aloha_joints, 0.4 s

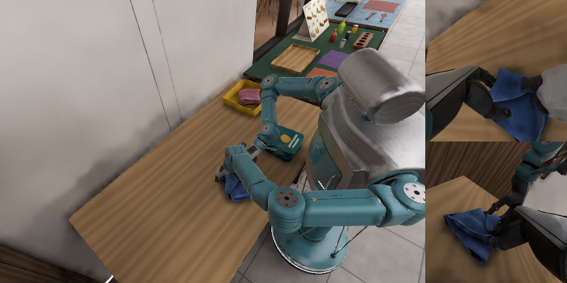R joints 66 54 -94 132 1 -50 79, 435 -90 849, 24 26 -93, 83 44 34, 0, tips 16 36 125, 24 51 126, 3 50 126. L joints 98 4 -104 77 80 -69 63, 500 -39 861, -39 9 -92, -89 23 40, 64, tips 15 -8 124, 21 -87 126, 4 -87 125. Torso joints 264. Base. Camera 548 473 1719, 3 -66 -75, -100 4 -7
[1.709, 0.062, -1.815, 1.340, 1.394, -1.206, 1.092, 0.67, 0.015, -0.008, 0.124, 0.021, -0.087, 0.126, 0.004, -0.087, 0.125, 1.159, 0.939, -1.633, 2.309, 0.023, -0.876, 1.386, 0.00, 0.016, 0.036, 0.125, 0.024, 0.051, 0.126, 0.003, 0.050, 0.126, 0.264, 0.000, 0.000, 0.000]

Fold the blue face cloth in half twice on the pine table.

[1.713, 0.046, -1.800, 1.313, 1.427, -1.227, 1.034, 0.67, 0.015, -0.007, 0.124, 0.021, -0.087, 0.126, 0.004, -0.086, 0.125, 1.159, 0.938, -1.633, 2.309, 0.023, -0.876, 1.386, 0.00, 0.017, 0.055, 0.118, 0.020, 0.038, 0.120, 0.004, 0.044, 0.122, 0.264, 0.000, 0.000, 0.000]
